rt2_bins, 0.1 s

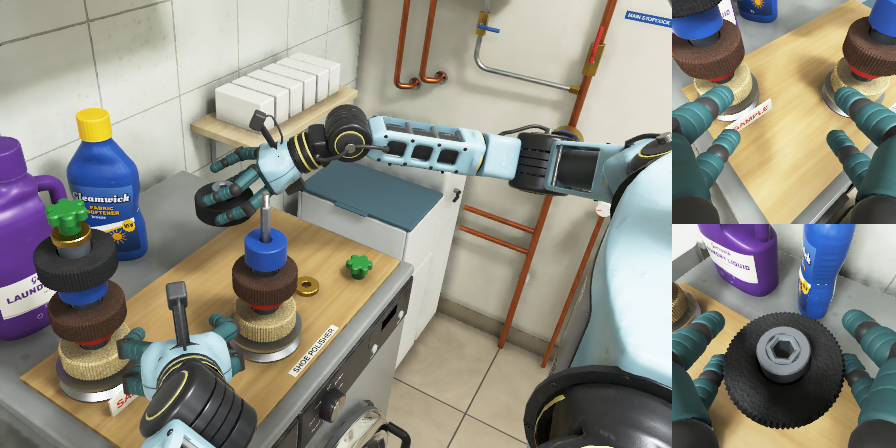R 666 -157 174, 72 48 -50, 55 -83 0, 82, tips 19 -49 131, 19 49 131, -19 51 130, -19 -51 131. L 493 119 173, 66 -56 -50, -64 -77 0, 70, tips 19 43 131, 19 -43 131, -19 -43 131, -19 43 131. Base. Camera 130 452 678, 39 -72 -57, -85 -51 7

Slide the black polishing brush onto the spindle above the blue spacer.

0 120 132 143 128 128 135 67 128 128 128 128 128 128 128 128 128 128 128 128 128 128 128 128 128 128 97 128 128 128 128 128 128 128 128 128 128 128 128 128 128 128
